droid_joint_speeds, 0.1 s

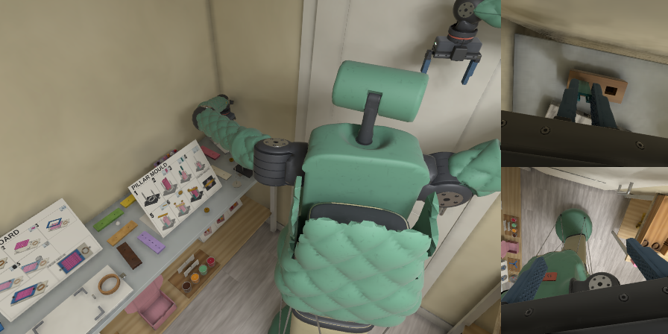R joints 11 131 37 135 151 -87 54, 348 -235 782, 0 0 -100, 0 -100 0, 110. L joints 71 47 -98 43 -76 57 144, 942 665 69, 17 -9 -98, -48 -88 0, 18. Torso joints 880. Base. Camera -651 135 1289, 70 18 -69, 21 -98 -4

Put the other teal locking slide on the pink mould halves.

[0.00, 0.00, 0.00, 0.00, 0.00, 0.00, 0.00, 0.00, 0.06, 0.05, -0.01, 0.09, -0.03, 0.04, 0.05, 1.00, 0.001, 0.000, 0.000, 0.00]
